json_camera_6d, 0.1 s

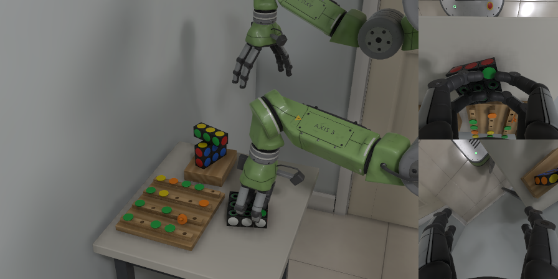R 144 -173 1345, 2 85 52, -87 27 -40, 126, tips 18 -74 147, 18 74 147, -18 74 147, -18 -74 147. L 95 157 1103, -10 82 56, -38 49 -79, 16, tips 19 17 131, 18 -15 131, -18 -10 129, -18 10 129. Base. Camera 1518, -2 -85 -52
{"right": {"position": [0.144, -0.173, 1.345], "rotation": [0.484, 0.446, -0.753, -0.875, 0.266, -0.405], "gripper": 0.126, "thumb": [0.018, -0.074, 0.147], "index": [0.018, 0.074, 0.147], "middle": [-0.018, 0.074, 0.147], "ring": [-0.018, -0.074, 0.147]}, "left": {"position": [0.095, 0.157, 1.103], "rotation": [0.918, 0.294, -0.265, -0.382, 0.487, -0.785], "gripper": 0.016, "thumb": [0.019, 0.017, 0.131], "index": [0.018, -0.015, 0.131], "middle": [-0.018, -0.010, 0.129], "ring": [-0.018, 0.010, 0.129]}, "base": [0.000, 0.000, 0.000]}

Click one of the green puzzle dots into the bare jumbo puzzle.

{"right": {"position": [0.144, -0.173, 1.345], "rotation": [0.484, 0.446, -0.753, -0.875, 0.266, -0.405], "gripper": 0.126, "thumb": [0.018, -0.074, 0.147], "index": [0.018, 0.074, 0.147], "middle": [-0.018, 0.074, 0.147], "ring": [-0.018, -0.074, 0.147]}, "left": {"position": [0.095, 0.159, 1.103], "rotation": [0.918, 0.294, -0.265, -0.382, 0.486, -0.786], "gripper": 0.019, "thumb": [0.019, 0.019, 0.131], "index": [0.018, -0.016, 0.131], "middle": [-0.018, -0.012, 0.129], "ring": [-0.018, 0.012, 0.129]}, "base": [0.000, 0.000, 0.000]}
